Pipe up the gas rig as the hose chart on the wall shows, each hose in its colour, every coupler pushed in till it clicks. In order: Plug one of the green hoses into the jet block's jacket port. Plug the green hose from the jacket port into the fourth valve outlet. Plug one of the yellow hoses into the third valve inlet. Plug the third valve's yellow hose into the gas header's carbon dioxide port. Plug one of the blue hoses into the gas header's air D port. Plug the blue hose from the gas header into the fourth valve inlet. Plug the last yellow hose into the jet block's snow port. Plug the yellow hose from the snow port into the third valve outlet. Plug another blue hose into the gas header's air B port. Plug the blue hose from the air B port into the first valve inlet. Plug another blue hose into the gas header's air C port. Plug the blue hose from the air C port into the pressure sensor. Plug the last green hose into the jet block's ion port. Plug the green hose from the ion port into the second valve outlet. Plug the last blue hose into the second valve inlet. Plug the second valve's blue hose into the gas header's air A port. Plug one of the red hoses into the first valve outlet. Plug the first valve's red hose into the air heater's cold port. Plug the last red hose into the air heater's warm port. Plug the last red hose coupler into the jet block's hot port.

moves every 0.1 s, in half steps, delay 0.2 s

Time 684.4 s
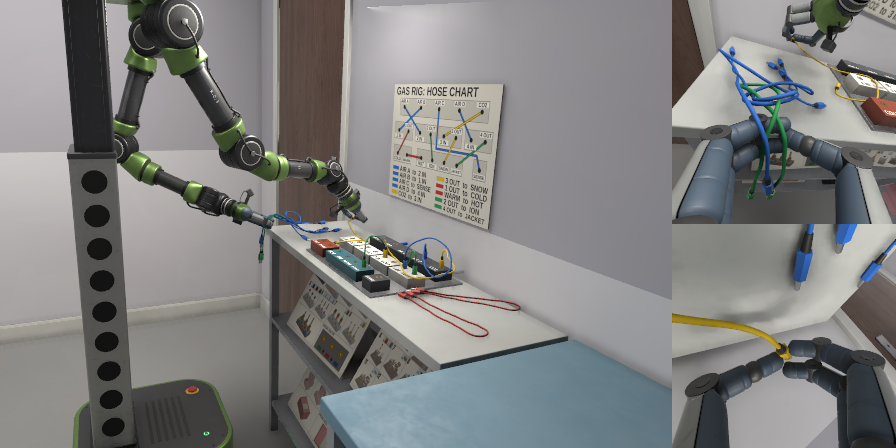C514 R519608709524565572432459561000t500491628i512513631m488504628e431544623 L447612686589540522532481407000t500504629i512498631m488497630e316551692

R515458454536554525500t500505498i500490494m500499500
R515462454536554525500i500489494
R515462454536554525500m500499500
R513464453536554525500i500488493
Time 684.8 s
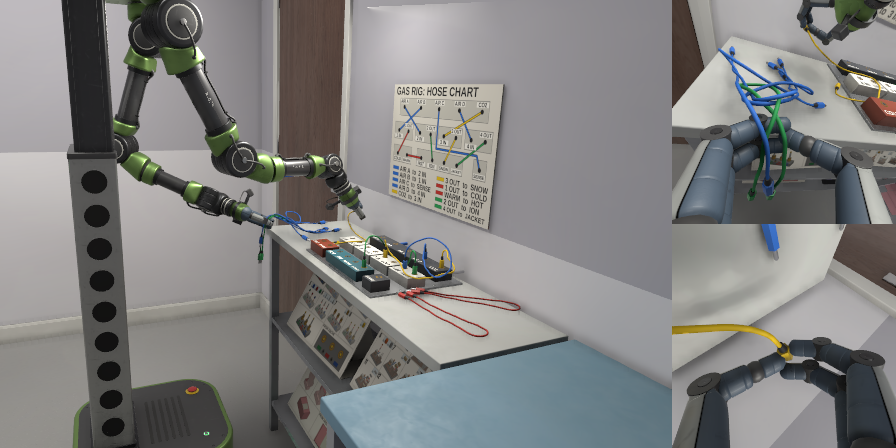C514 R522599701540554574463436567000t500492628i512513631m488502627e426548616 L447612686589540522532481407000t500504629i512498631m488497630e316551692

R513464453536554525500
R514466451535554524500
R516466450535554524500
R515468449537554524500
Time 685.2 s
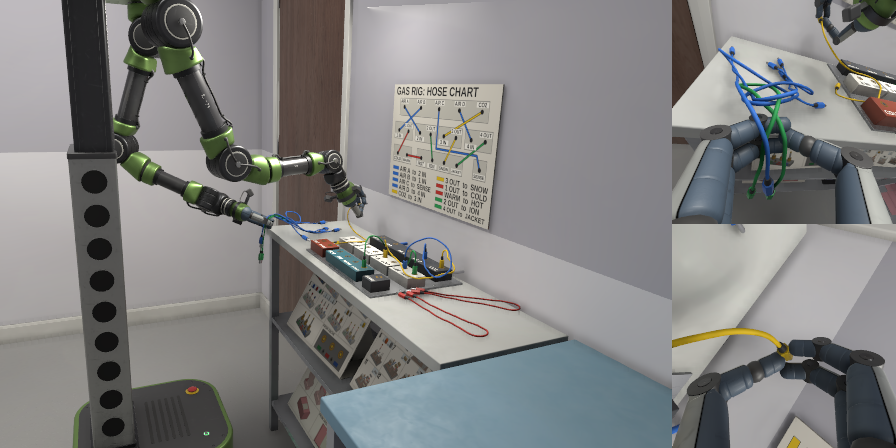C514 R524594694554547570490421560000t500492628i512513631m488502628e424550613 L447612686589540522532481407000t500504629i512498631m488497630e316551692

R516468447537554524500
R515470445537554524500
R513470444536554525500
R513474439538552526500
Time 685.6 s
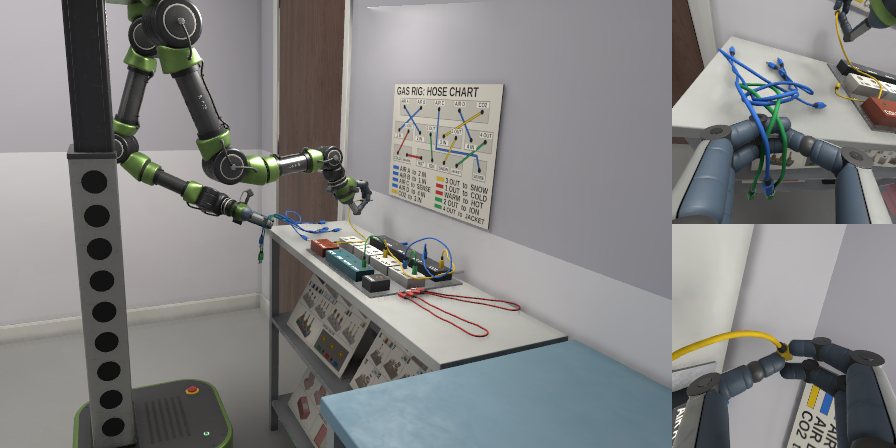C514 R528588685568541560518411542000t500492628i512513631m488502628e422551609 L447612686589540522532481407000t500504629i512498631m488497630e316551692

R514472437539552524500
R514474433539552524500t500505499i500488492
R514476429539552524500
R511478425538552526500
